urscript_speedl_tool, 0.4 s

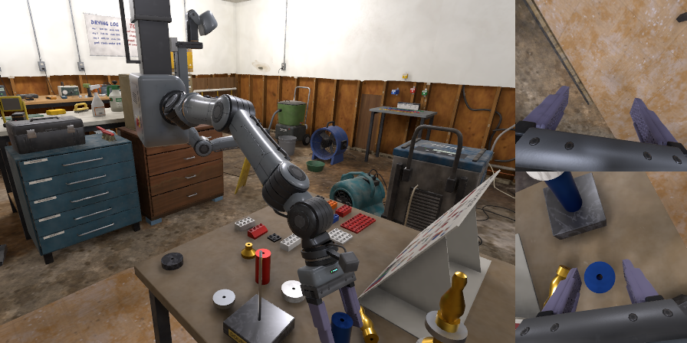R 160 456 423, 27 87 -42, -84 0 -54, 64. L 37 598 1732, 1 100 0, -31 0 -95, 94. Base. Camera 1323, 1 34 94, 100 -1 0

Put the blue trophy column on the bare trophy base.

speedl(in_tool([0.001, 0.000, 0.000, 0.00, 0.00, 0.00]), a=5) # right
rq_move(190) # right
speedl(in_tool([0.000, 0.000, 0.000, 0.00, 0.00, 0.00]), a=5) # left
rq_move(0) # left
set_base([0.000, 0.000, 0.000])
